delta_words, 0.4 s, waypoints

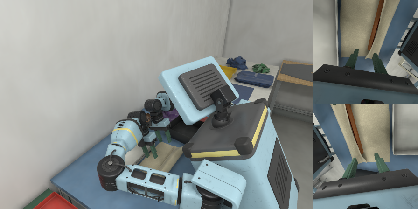R 40 744 893, 30 93 -21, -78 37 51, 51. L -33 744 776, 31 93 -21, 78 -37 -51, 42. Base. Camera 821, 0 50 86, 100 1 0

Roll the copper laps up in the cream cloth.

R right 27 up 5 near 25 tipaway 6 tipleft 9 open 19 L right 32 up 5 near 15 tipaway 6 tipleft 8 open 28 B500500500
